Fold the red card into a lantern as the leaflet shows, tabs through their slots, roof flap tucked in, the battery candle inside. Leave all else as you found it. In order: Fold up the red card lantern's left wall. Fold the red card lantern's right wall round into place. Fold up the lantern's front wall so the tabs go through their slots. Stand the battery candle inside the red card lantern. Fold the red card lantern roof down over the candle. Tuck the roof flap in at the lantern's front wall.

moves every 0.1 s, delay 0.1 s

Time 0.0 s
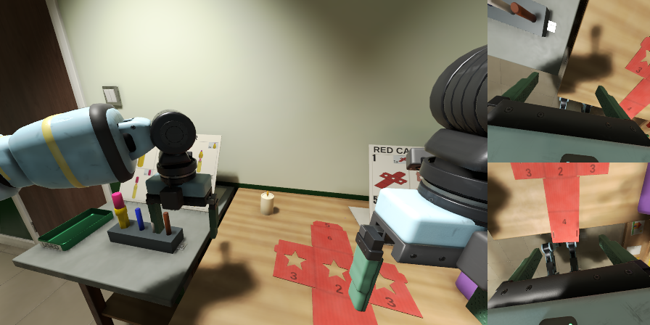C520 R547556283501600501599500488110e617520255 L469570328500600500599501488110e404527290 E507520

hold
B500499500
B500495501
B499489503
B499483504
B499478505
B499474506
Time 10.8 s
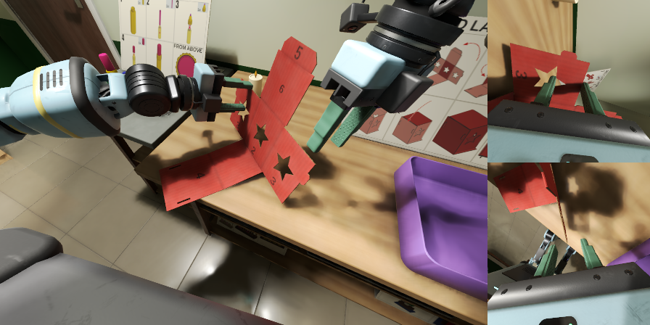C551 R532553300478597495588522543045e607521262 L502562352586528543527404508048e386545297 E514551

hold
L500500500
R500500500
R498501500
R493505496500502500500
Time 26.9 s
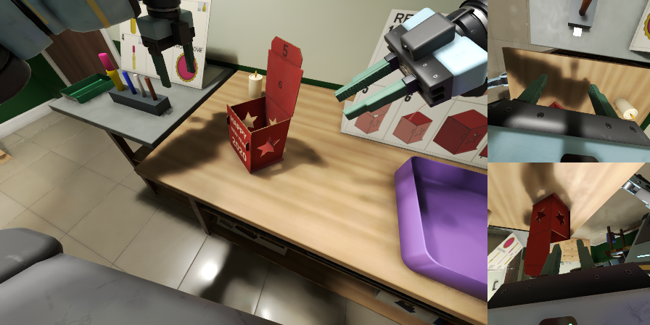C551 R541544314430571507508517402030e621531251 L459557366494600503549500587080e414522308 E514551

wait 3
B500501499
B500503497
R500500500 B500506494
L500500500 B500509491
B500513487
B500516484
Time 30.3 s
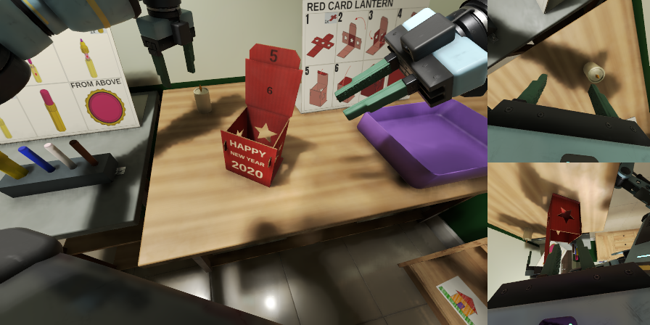C551 R541544314430571507508517402030e622531250 L459557366494600503549500587080e414522308 E514551

B500523476
B501521479
B501518482
B500515485
B500512488
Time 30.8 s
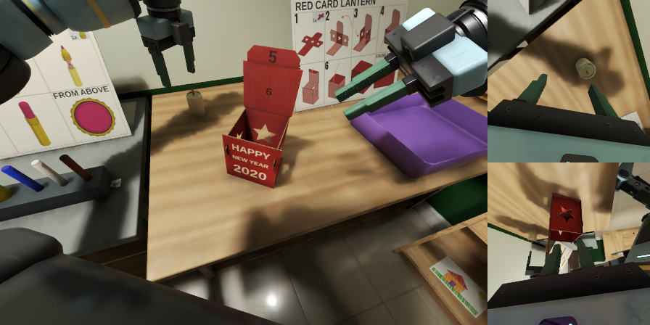C551 R541544314430571507508517402030e622531250 L459557366494600503549500587080e414522308 E514551

B500509491
B500505494
hold
hold
hold
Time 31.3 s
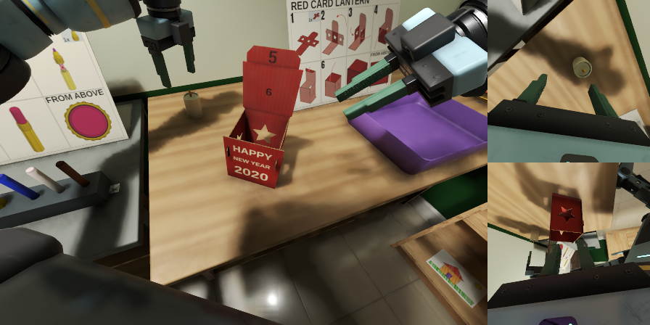C551 R541544313430571507508517402030e622531250 L459557366494600503549500587080e414522308 E514551

hold
L500513511499501498500
L501525522498501496500
L500531524498501496500
L501530520498501497500
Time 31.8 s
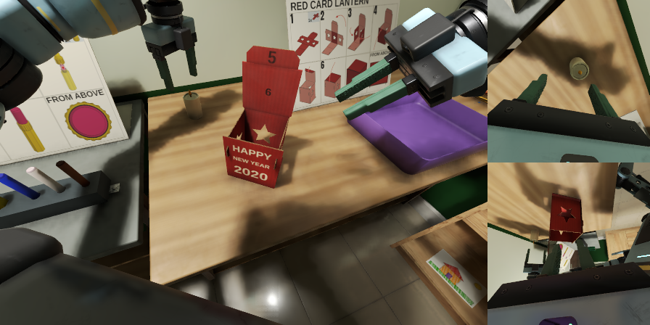C551 R541544314430571507508517402030e621531251 L459562370497600502550500587080e417525309 E514551

L500528512499501498500
L500527505
L500526502
L500525500
L500515500
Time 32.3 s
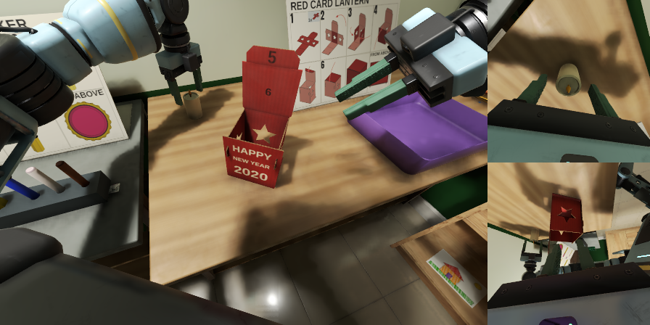C551 R541544314430571507508517402030e621531251 L459577376500600500551500586080e420533311 E514551

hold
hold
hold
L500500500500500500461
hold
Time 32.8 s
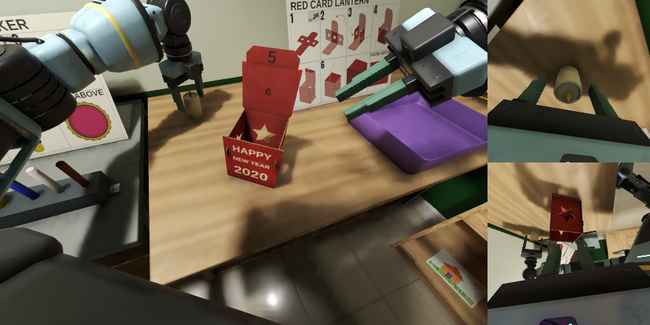C551 R541544314430571507508517402030e621531251 L459581376500600500551500586080e420535311 E514551

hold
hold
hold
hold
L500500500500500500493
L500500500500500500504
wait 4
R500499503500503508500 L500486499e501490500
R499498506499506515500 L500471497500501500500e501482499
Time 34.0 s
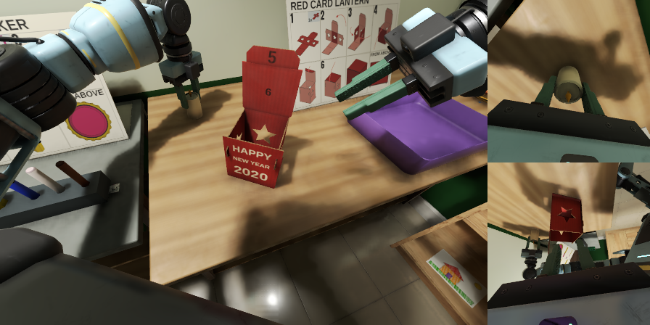C551 R541544314430571507508517402030e621531251 L459581376500600500551500586047e420535311 E514551

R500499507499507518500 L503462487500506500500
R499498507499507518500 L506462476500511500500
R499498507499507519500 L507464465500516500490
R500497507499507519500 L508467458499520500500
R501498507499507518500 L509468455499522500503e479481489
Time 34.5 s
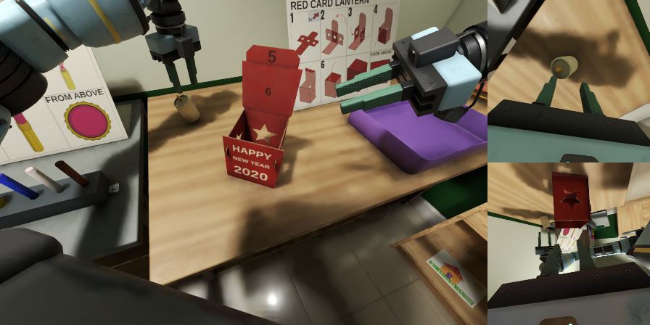C551 R540543317413546516490515402030e626542246 L461563366500600501563500578039e414526309 E514551

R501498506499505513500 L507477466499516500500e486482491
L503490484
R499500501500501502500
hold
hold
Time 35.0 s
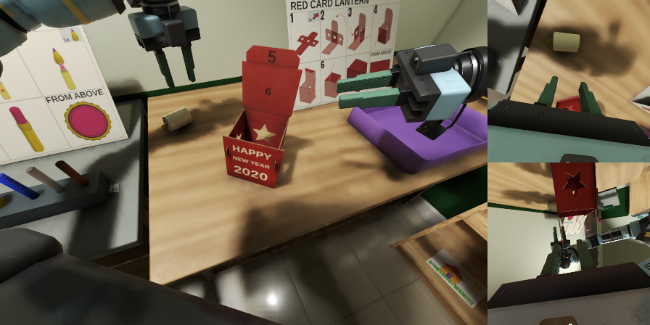C551 R540542319407529522481512403030e627549243 L464554353500600500578500562042e408521306 E514551

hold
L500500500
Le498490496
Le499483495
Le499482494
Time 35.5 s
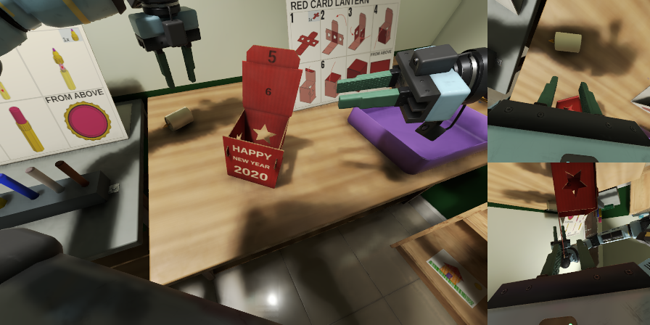C551 R540542319407529522480512403030e627549242 L464554353500600499578501562042e408519305 E514551

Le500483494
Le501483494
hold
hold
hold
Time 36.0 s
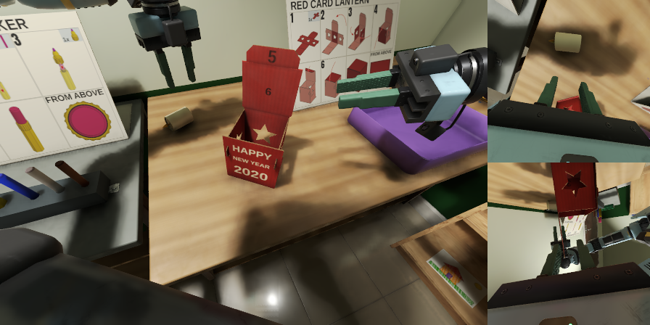C551 R540542319407529522480512403030e627549243 L464554353500600499579501562042e408511302 E514551

L499501501501502500540e499496498
L494505503503513500540
L490510504505524500540
L488515505506529499528
L487515506506530499500
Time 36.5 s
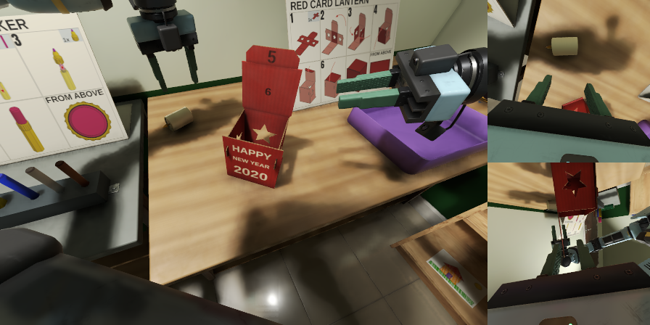C551 R540542319407529522480512403030e627549243 L462556354500600503589498546071e405512302 E514551

L488514505506531499500
L488514505506531500500e483508494
L488514505507530500500
L488514505506530499500
L488514505506530499500
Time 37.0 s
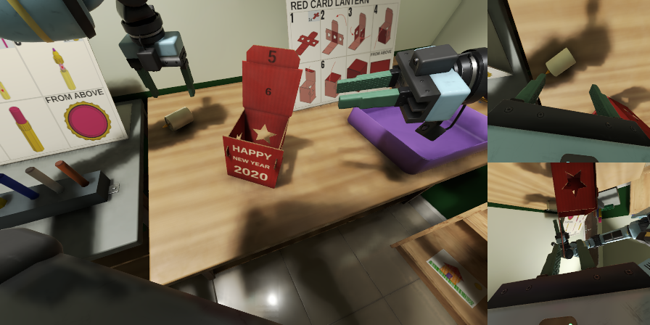C551 R540542319407529522480512403030e627549242 L455564357506599513599495491085e395518299 E514551

L489514505506530499500
L489515505507531500500
L489517504506530500500e487509493
L492521504504522500500
L496525503503513499500
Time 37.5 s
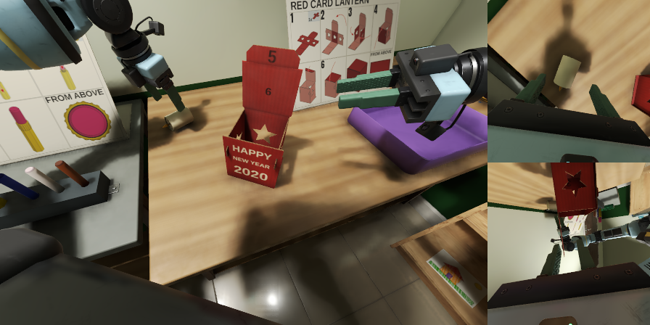C551 R540542319407529522480512403030e627549242 L449572359516597518578498438085e387525295 E514551

L500526502502506499500
L501525502
L502524502
L502523501
L501514501
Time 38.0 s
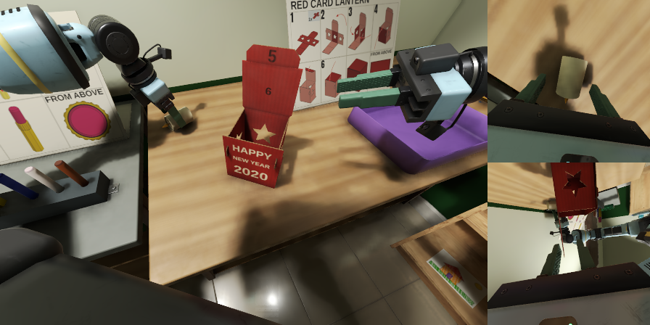C551 R540542319407529522480512403030e627549243 L448585360519596519570500429085e385530295 E514551

hold
hold
hold
L500500500500500500460
L500500500500500500460
L500500500500500500460
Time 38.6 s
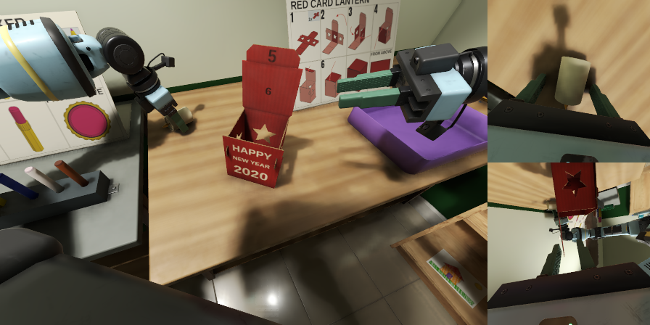C551 R540542319407529522480512403030e627549242 L449589361519596519570500429085e385532296 E514551

L500500500499500500460
L500500500499500500460
L500500500500500501490
L500500499500500501490
L500500499500500500490
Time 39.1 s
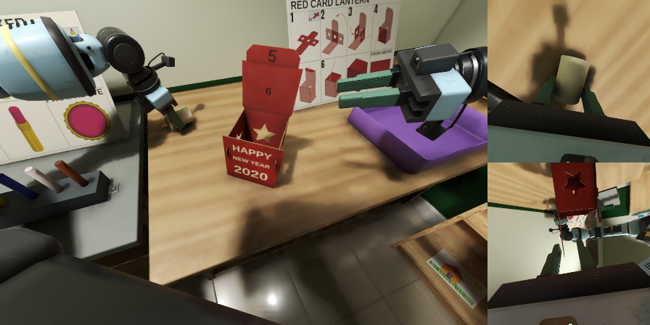C551 R540542319407529522480512403030e627549242 L449589361519597518570500429047e386532296 E514551

hold
hold
hold
hold
L499487501501503504500
Re500499500 L498474501502507508500e507484502
